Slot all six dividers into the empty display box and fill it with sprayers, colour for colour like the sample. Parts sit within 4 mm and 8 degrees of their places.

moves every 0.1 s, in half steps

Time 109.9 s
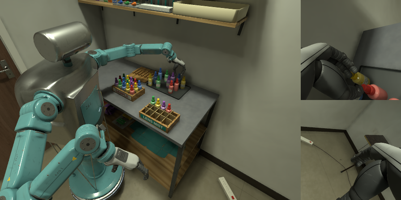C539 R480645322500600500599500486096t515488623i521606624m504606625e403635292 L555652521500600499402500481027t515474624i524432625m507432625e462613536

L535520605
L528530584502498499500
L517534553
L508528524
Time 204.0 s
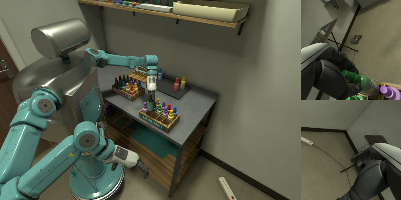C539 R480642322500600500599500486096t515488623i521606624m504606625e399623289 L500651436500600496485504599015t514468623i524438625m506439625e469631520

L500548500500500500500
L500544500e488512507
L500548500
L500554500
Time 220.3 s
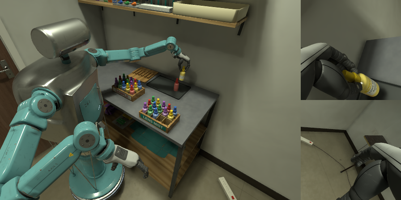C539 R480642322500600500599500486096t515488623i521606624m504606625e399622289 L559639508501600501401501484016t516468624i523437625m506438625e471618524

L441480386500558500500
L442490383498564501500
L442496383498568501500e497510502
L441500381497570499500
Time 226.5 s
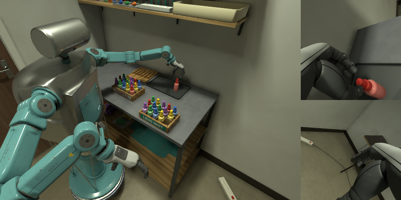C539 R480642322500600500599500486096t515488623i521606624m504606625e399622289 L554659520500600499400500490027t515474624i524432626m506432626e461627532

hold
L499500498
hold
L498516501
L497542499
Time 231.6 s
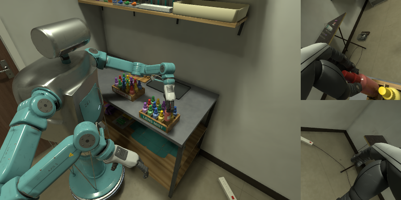C539 R480642322500600500599500486096t515488623i521606624m504606625e399622289 L525652416502600495481505598015t515469624i523438625m506439625e479632493

L500542500
L500546500
L501554502
L500556500
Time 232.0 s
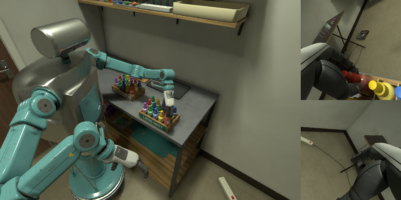C539 R480642322500600500599500486096t515488623i521606624m504606625e399622289 L525662416502600495480505598015t515469624i523438625m506439625e477637494

L500544500
L500528500
L500512500
hold
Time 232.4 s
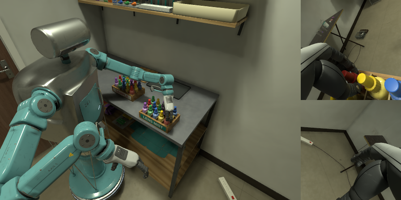C539 R480642322500600500599500486096t515488623i521606624m504606625e399622289 L525669416502600495480505598015t515469624i523438625m506439625e475640494

hold
Lt501490497i499506498m500505498
L500498500t501500500i500501500m500501500
Lt500501500i500499500m500499500
L500494500t500501500i500498500m500498500
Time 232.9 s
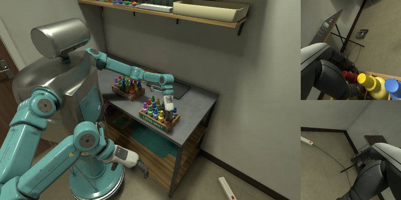C539 R480642322500600500599500486096t515488623i521606624m504606625e399622289 L525669416502600495480505598018t515471624i523437626m506438626e475640494

L500478500t500501500i500498500m500498500
L500460500t500502500i500497500m500497500
L500440500t500503500
L500426500t500502500i500497500m500497500
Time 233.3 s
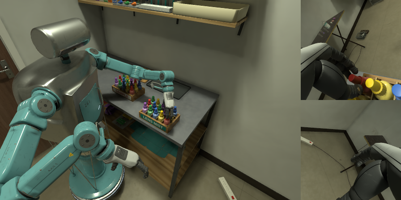C539 R480642322500600500599500486096t515488623i521606624m504606625e399622289 L525661416503600495480505598023t515473624i523434626m506435626e477636493

L500434500
L500452500
L500476500
L500490500m501499500
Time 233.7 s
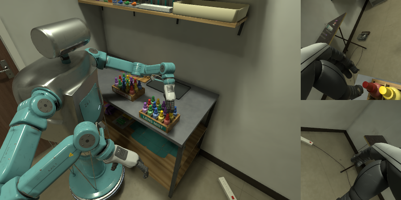C539 R480642322500600500599500486096t515488623i521606624m504606625e399622289 L525651416503600495480505598026t515473624i523432626m506433626e479631493

hold
hold
hold
L497480502t500506501i500495500m500495500
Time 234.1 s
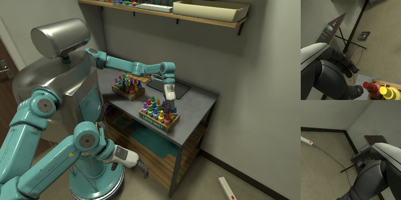C539 R480642322500600500599500486096t515488623i521606624m504606625e399622289 L525650416502600495480505598027t515474624i523432626m507432626e479631493

L488456507t500512501i500489500m500489500
L463438520t500516501i500484500m500485500
L438434536t500518500i500483500m500483500e497482549
L412450552t500518499i500482499m500483499
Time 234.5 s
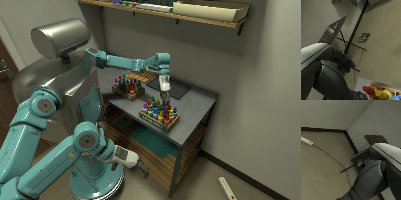C539 R480642322500600500599500486096t515488623i521606624m504606625e399622289 L516638422503600495480506598064t515492625i524413626m507414626e480628498

L397474562t500518499i500483499m500482499
L389490564t501515499i500483499m500483500
L388498562t501512498
L399502558
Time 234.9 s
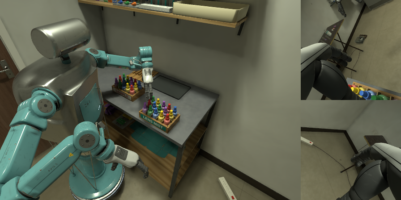C539 R480642322500600500599500486096t515488623i521606624m504606625e399623289 L493635434504600495480506598096t515510623i524394624m507395626e473630514

L414502551t500503499i500499500
L439500535
L465500519
L484502508
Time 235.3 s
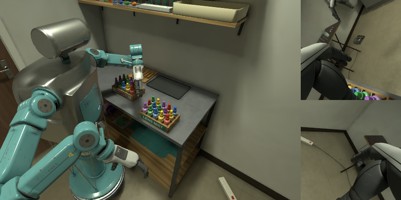C539 R480642322500600500599500486096t515488623i521606624m504606625e399623289 L482635441503600495480506598096t515512623i524394624m507394626e467631523

hold
hold
hold
hold
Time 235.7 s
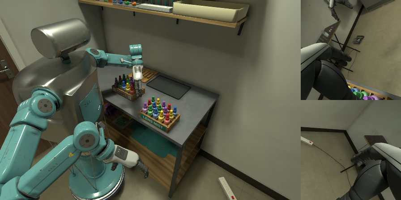C539 R480642322500600500599500486096t515488623i521606624m504606625e399623289 L481636441502600495480505598096t515512623i524394624m507394626e466631524

hold
hold
hold
hold
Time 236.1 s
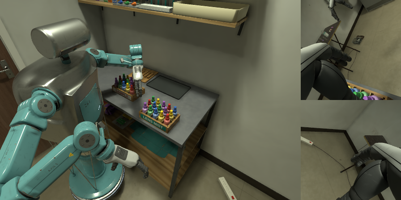C539 R480642322500600500599500486096t515488623i521606624m504606625e399623289 L481636441502600495480505598096t515512623i524394624m507394626e466631524

hold
hold
hold
hold
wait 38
done
